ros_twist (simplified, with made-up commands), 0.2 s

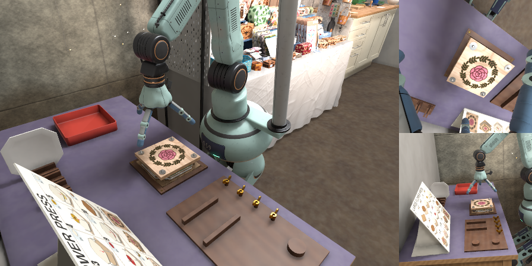R 321 45 121, 1 0 -100, 0 100 0, 142, tips 0 -108 128, 95 55 129, -94 54 129. Base. Camera 690 650 560, -56 -62 -54, -75 66 1

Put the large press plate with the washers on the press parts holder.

twist: {linear: {x: 0.002, y: -0.002, z: -0.025}, angular: {x: -0.04, y: 0.02, z: -0.04}}
gripper: {position: 0.142}
thumb: {thumb_x: 0.000, thumb_y: 0.012, thumb_z: 0.010}
index: {index_x: -0.011, index_y: -0.008, index_z: 0.008}
middle: {middle_x: 0.010, middle_y: -0.005, middle_z: 0.014}
cmd_vel: {linear: {x: 0.000, y: 0.000}, angular: {z: 0.00}}
